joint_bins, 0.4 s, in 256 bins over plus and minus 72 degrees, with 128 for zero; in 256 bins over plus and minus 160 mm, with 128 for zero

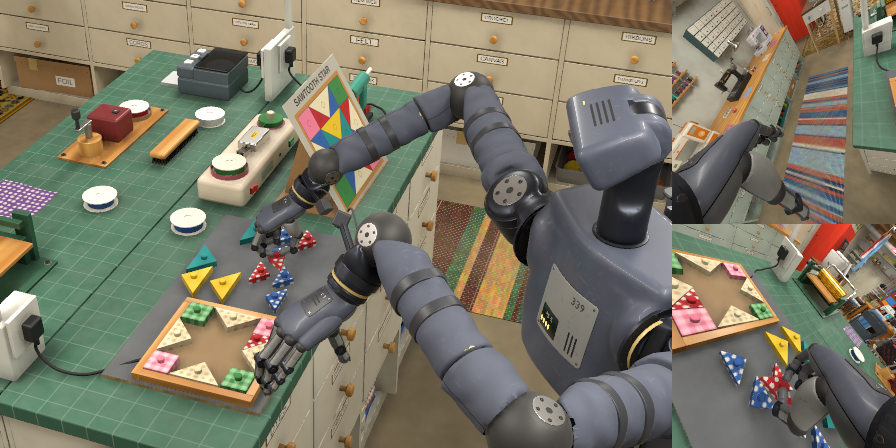R joints 54 107 -78 104 85 -30 15, 396 -591 925, 0 0 -100, 98 -20 0, 2, tips 18 34 106, 18 58 108, 7 44 65, -10 41 58, -21 41 52. L joints 105 17 -78 97 70 -98 76, 536 -7 1171, 0 0 -100, -100 0 0, 96, tips 15 12 123, 21 -106 124, 4 -106 125, -13 -107 122, -28 -104 102. Torso joints 694. Camera 851 926 2064, -30 -78 -56, -94 35 1

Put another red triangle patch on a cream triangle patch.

132 101 141 112 140 111 94 1 128 129 128 128 128 128 128 128 127 127 129 127 128 128 128 128 128 128 128 128 128 128 255 128 128 128 128 128 128 128 128 128 128 128 128 128 128 128 128
